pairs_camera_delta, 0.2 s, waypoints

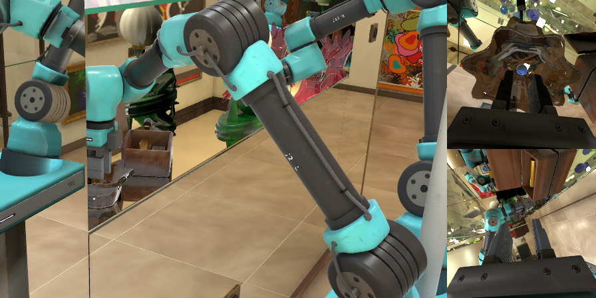R 62 -157 1613, -88 41 -25, 27 85 46, 34. L -273 46 1345, -6 94 34, 23 -32 92, 28. Camera 589, 6 -94 -34

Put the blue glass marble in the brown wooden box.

R: position x=+0 y=+0 z=+0 | L: position x=-2 y=+23 z=+9
